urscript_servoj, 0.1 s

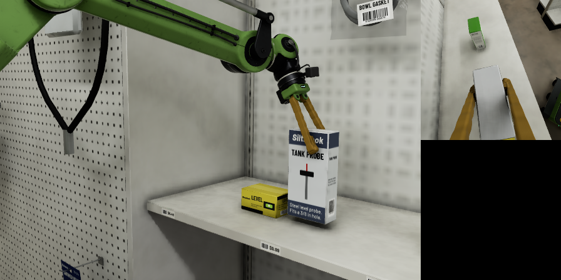R joints 60 44 105 -28 82 78, 409 -861 200, -36 -35 -87, -70 72 0, 54. Torso joints 313. Camera -648 -596 373, 99 0 -15, 0 -100 0
servoj([1.0441, 0.7708, 1.8350, -0.4965, 1.4387, 1.3636])
rq_move(112)
set_torso([0.313])

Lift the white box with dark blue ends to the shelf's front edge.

servoj([1.0482, 0.6995, 1.8849, -0.4930, 1.4428, 1.3601])
rq_move(122)
